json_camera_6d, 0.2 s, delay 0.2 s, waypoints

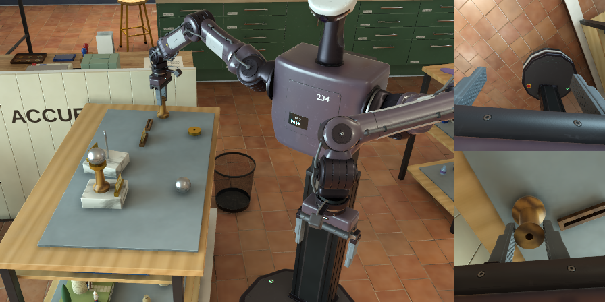R -277 -217 2060, -1 84 54, -35 50 -79, 35. L 215 217 1072, -1 84 54, -80 -33 49, 110. Base. Camera 1031, 2 -84 -54
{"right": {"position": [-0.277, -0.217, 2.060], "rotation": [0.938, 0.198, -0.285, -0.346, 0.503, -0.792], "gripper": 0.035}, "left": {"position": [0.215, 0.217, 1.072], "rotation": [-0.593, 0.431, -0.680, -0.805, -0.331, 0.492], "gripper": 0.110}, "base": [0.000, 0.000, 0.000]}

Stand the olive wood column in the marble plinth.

{"right": {"position": [-0.297, -0.231, 1.984], "rotation": [0.978, 0.126, -0.166, -0.208, 0.533, -0.820], "gripper": 0.000}, "left": {"position": [0.215, 0.217, 1.071], "rotation": [-0.593, 0.430, -0.680, -0.805, -0.333, 0.491], "gripper": 0.110}, "base": [0.000, 0.000, 0.000]}
